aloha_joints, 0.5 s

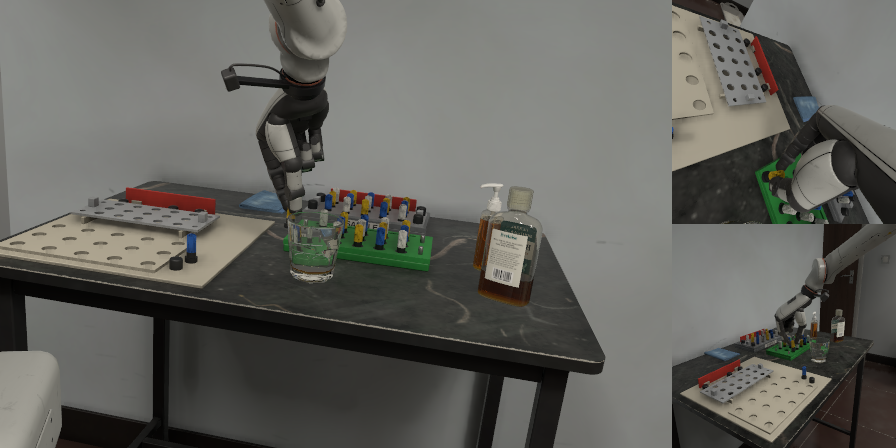R joints 36 34 87 19 38 -80, 662 -367 837, -6 -22 -97, 98 17 -10, 1, tips 22 49 176, 23 80 178, 9 62 99, -14 58 88, -30 57 80. Torso joints 428. Base. Camera -288 -203 1078, 93 -24 -27, -22 -97 9
[0.625, 0.602, 1.510, 0.332, 0.658, -1.404, 0.01, 0.022, 0.049, 0.176, 0.023, 0.080, 0.178, 0.009, 0.062, 0.099, -0.014, 0.058, 0.088, -0.030, 0.057, 0.080, 0.428, 0.000, 0.000, 0.000]

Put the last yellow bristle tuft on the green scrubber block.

[0.690, 0.830, 1.151, 0.296, 0.951, -1.658, 0.00, 0.021, 0.053, 0.175, 0.023, 0.077, 0.177, 0.009, 0.062, 0.100, -0.014, 0.058, 0.088, -0.030, 0.057, 0.080, 0.428, 0.000, 0.000, 0.000]
